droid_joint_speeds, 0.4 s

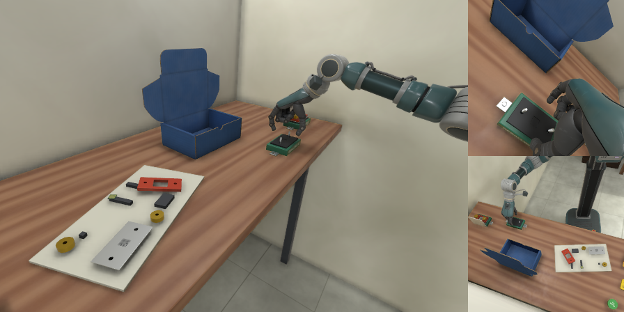R joints -14 58 30 89 63 -66 -7, 434 -571 58, -3 1 -100, 99 -17 -3, 44, tips 15 6 120, 15 87 121, 6 43 74, -10 40 64, -22 39 60. Torso joints 725. Base. Camera 346 188 345, 28 -84 -46, -94 -34 5

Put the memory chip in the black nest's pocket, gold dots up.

[-0.03, -0.23, -0.02, 0.68, -0.81, 0.14, 0.76, 0.79, 0.004, 0.037, -0.026, 0.004, -0.039, -0.023, 0.000, 0.000, 0.000, 0.000, 0.000, 0.000, 0.000, 0.000, 0.000, 0.000, 0.000, 0.000, 0.000]
